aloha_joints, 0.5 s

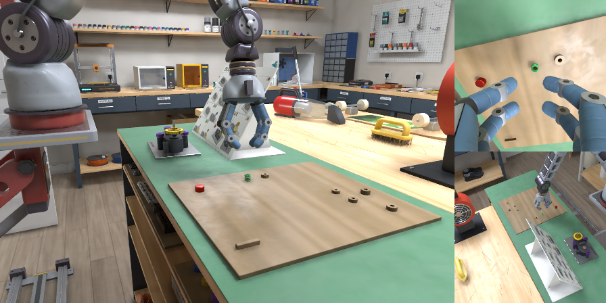R joints 25 33 122 -25 25 8, 627 -236 106, -4 -18 -98, 98 -18 -1, 31, tips 18 -23 146, 18 24 147, -18 23 146, -18 -23 147. Torso joints 520. Base. Camera 287 -894 289, 40 88 -27, 91 -41 0
[0.428, 0.573, 2.125, -0.429, 0.443, 0.143, 0.25, 0.018, -0.023, 0.146, 0.018, 0.024, 0.147, -0.018, 0.023, 0.146, -0.018, -0.023, 0.147, 0.520, 0.000, 0.000, 0.000]

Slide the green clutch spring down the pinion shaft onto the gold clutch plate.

[0.446, 0.665, 2.094, -0.542, 0.386, 0.240, 0.25, 0.018, -0.023, 0.146, 0.018, 0.024, 0.147, -0.018, 0.023, 0.147, -0.018, -0.023, 0.147, 0.520, 0.000, 0.000, 0.000]
